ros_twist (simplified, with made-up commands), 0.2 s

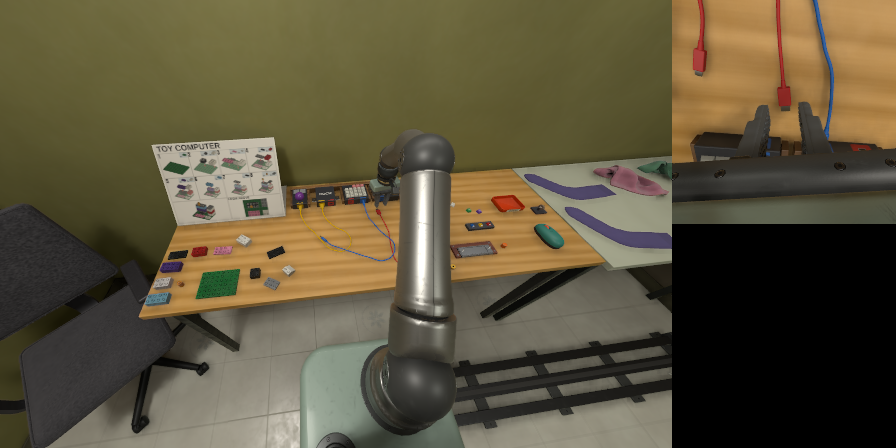R 658 -117 62, 1 0 -100, -19 98 0, 28. Base. Head -6 50. Camera 9 142 729, 64 -7 -77, -11 -99 0

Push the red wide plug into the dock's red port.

twist: {linear: {x: 0.000, y: 0.000, z: -0.081}, angular: {x: 0.00, y: 0.00, z: 0.00}}
gripper: {position: 0.028}
cmd_vel: {linear: {x: 0.000, y: 0.000}, angular: {z: 0.00}}
head: {pan: 0.00, tilt: 0.00}
